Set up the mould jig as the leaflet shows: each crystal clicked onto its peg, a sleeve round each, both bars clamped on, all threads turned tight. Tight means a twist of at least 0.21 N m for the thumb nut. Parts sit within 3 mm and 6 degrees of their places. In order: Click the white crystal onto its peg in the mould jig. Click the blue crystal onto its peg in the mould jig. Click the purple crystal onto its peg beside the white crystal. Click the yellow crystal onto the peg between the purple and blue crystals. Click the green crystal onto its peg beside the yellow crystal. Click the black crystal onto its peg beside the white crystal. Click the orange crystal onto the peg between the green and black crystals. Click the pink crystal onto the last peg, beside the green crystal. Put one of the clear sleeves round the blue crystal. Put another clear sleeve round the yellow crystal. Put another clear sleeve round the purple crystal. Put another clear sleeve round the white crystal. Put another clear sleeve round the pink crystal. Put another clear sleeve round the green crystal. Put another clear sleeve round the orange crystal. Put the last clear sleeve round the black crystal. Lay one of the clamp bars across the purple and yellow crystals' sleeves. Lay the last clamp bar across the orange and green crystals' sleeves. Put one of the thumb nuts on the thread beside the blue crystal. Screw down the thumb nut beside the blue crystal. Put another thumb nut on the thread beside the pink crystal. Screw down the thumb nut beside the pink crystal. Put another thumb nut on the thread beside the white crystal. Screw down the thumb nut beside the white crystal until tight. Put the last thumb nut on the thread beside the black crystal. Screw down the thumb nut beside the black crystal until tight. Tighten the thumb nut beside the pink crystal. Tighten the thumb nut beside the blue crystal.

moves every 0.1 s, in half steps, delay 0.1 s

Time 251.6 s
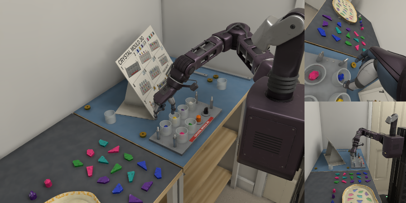C535 R499667463500600500408500461039t513504604i512574605m505536562r492534555l482533550e574612510

R458500501499538502500
R458500501499538502500
R459498503500538500500
R458498505502538501500e459492484
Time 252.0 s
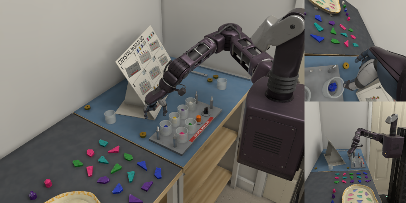C535 R490667463500600499401500488039t513504604i512574605m505536562r492534555l482533550e566611507

R460500506502538501500e458492481
R459500508502538501500e460496482
R461498509500538500500e459498479
R460498511500538500500e458496477
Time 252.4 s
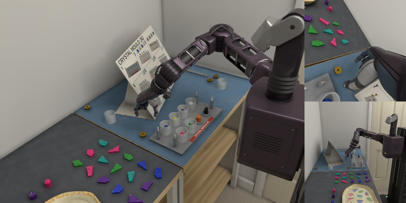C535 R482667465500600500401500516039t513504604i512574605m505536562r492534555l482533550e557610504

R457498513502538501500
R450500519502534501500
R431500532500524500500
R412500548500514500500
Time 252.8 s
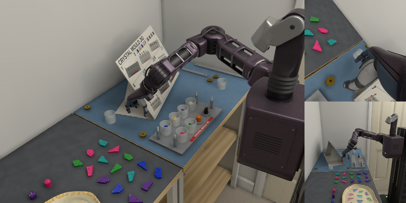C535 R472667469500600500409500541039t513504604i512574605m505536562r492534555l482533550e548610499

R408500557502506501500
R410502563e455516464
R417510563
R428518558
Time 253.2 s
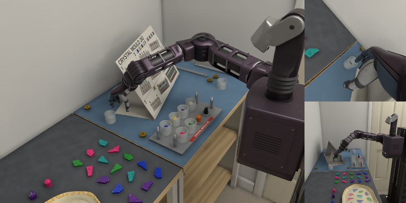C535 R454667480501600499412501548039t513504604i512574605m505536562r492534555l482533550e538614492

R451532541
R471536526
R486524511
hold
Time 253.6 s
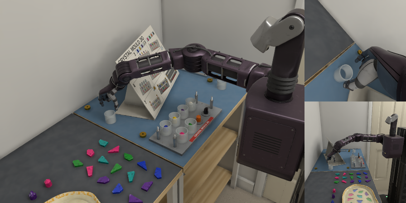C535 R442673490501600499412501547039t513504604i512574605m505536562r492534555l482533550e530621485

R501500498
hold
R502502496
R502510496
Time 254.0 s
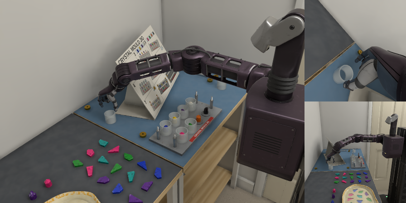C535 R442674490500600500412500547039t513504604i512574605m505536562r492534555l482533550e530622484

R502520496
R502530496
R502536496
R502532496
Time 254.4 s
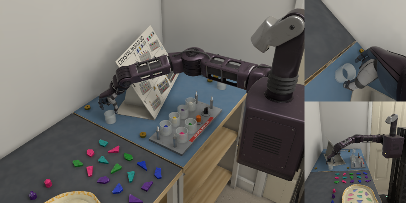C535 R442678490500600500412500547039t513504604i512574605m505536562r492534555l482533550e530624484

R501524498
hold
hold
R500498496
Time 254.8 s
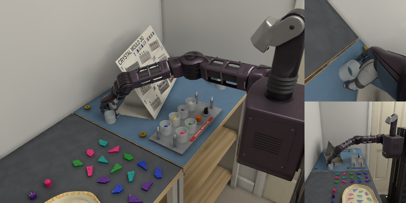C535 R442684490500600500412500547039t513504604i512574605m505536562r492534555l482533550e530627484

Rt499505500i500496500
hold
Ri500496500
Rt500504500i500496500
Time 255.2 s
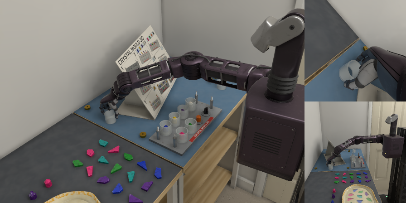C535 R442684490500600500412500547034t512507605i513572605m505536562r492534555l482533550e530627484

R501498498i500495500
Rt500504500
Rt500504500i500499500
Ri501497500
Rt501508499i501492499m500500498r500500498l500501498
